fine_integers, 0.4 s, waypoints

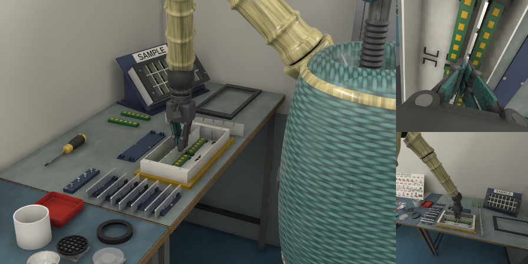R 528 -476 44, 0 0 -100, 98 -22 0, 3. Base. Camera 185 1008 790, 17 -89 -42, -98 -20 2
52800,-47555,4398,-24532,-19590,19,335,0,0,0

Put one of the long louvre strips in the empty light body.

52814,-47589,4363,-24534,-19594,25,1835,2,0,2
